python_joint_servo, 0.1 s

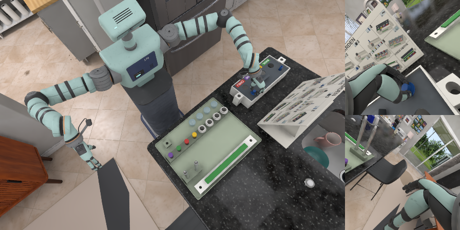R joints 108 116 -83 116 -112 84 -168, 416 -439 1188, 0 0 -100, 98 -18 0, 81, tips 13 -10 103, 18 89 104, 3 90 105. L joints 79 84 -80 88 94 -58 58, 575 427 1009, -4 -4 -100, -98 -22 4, 11, tips 12 -25 104, 20 -49 105, 5 -48 105. Torso joints 270. Base. Camera 795 -179 1904, -41 15 -90, 59 80 -13
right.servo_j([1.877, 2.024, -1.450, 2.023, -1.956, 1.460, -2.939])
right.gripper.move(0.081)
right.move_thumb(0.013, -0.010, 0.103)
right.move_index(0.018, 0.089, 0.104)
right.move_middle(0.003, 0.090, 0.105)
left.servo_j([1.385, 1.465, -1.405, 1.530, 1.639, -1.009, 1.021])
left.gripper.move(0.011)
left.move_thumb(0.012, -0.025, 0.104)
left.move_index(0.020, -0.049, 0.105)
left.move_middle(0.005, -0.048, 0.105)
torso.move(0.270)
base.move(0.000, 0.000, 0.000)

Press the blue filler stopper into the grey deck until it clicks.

right.servo_j([1.878, 2.030, -1.448, 2.027, -1.955, 1.462, -2.942])
left.servo_j([1.393, 1.474, -1.401, 1.537, 1.654, -1.027, 1.020])
left.gripper.move(0.000)
left.move_thumb(0.014, -0.036, 0.101)
left.move_index(0.019, -0.043, 0.103)
left.move_middle(0.005, -0.045, 0.104)
